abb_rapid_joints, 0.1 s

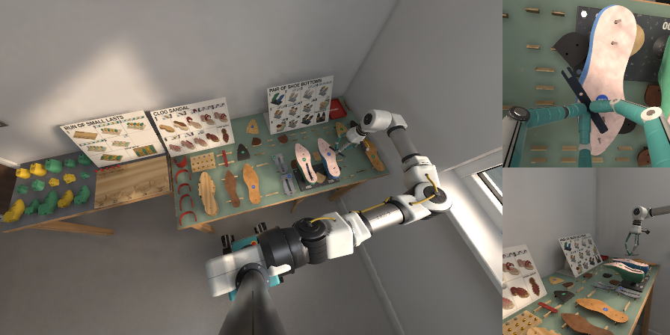R joints 46 97 -55 78 -76 77 98, 408 -637 956, 10 10 -99, 45 88 14, 3, tips 0 -6 199, 10 6 200, -5 1 199. Torso joints 378. Base. Camera 52 -31 1880, 39 -11 -91, -29 -96 -1
MoveAbsJ [45.8,96.5,-54.7,78.3,-76.1,77.0,98.4], vmax, fine, tool0;
g_MoveTo 2.9;
Set_thumb [0.0,-6.4,198.8];
Set_index [10.0,5.9,200.2];
Set_middle [-5.5,1.1,199.4];
Set_torso [377.6];
Set_base [0.0,0.0,0.0];

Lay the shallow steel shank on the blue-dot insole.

MoveAbsJ [46.0,104.8,-61.9,87.2,-69.0,68.7,120.3], vmax, fine, tool0;
g_MoveTo 0.0;
Set_thumb [0.0,-1.0,196.9];
Set_index [-0.5,-0.4,196.1];
Set_middle [3.8,-2.2,196.0];
